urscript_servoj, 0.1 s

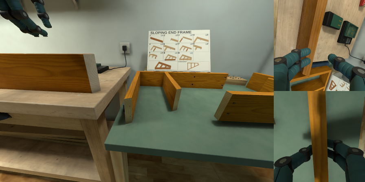R joints 84 98 -92 84 -81 67 8, 425 -595 84, 0 -13 -99, -100 6 -1, 15, tips 0 -15 144, 12 17 146, -12 17 146. L joints 129 88 -100 120 -94 67 66, 516 274 295, 53 1 -85, 85 10 52, 35, tips 0 27 145, 12 -26 146, -12 -26 147. Torso joints 458. Base. Head 0 25. Camera 199 0 236, 91 0 -42, 0 -100 0
servoj([1.4700, 1.7150, -1.6108, 1.4741, -1.4187, 1.1706, 0.1313]) # right
rq_move(225) # right
set_thumb([0.000, -0.015, 0.144]) # right
set_index([0.012, 0.017, 0.146]) # right
set_middle([-0.012, 0.017, 0.146]) # right
servoj([2.2571, 1.5434, -1.7540, 2.0863, -1.6360, 1.1734, 1.1481]) # left
rq_move(184) # left
set_thumb([0.000, 0.027, 0.145]) # left
set_index([0.012, -0.026, 0.146]) # left
set_middle([-0.012, -0.026, 0.147]) # left
set_torso([0.458])
set_base([0.000, 0.000, 0.0000])
set_head([-0.0001, 0.4346])

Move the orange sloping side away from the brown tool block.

servoj([1.4721, 1.7273, -1.6084, 1.4917, -1.4223, 1.1750, 0.1377]) # right
rq_move(255) # right
set_thumb([0.000, 0.017, 0.124]) # right
set_index([0.012, -0.011, 0.133]) # right
set_middle([-0.012, -0.009, 0.133]) # right
servoj([2.2553, 1.5451, -1.7549, 2.0878, -1.6368, 1.1718, 1.1478]) # left
set_thumb([0.000, 0.026, 0.145]) # left
set_index([0.012, -0.027, 0.146]) # left
set_middle([-0.012, -0.026, 0.146]) # left
set_base([0.000, 0.000, 0.0001])
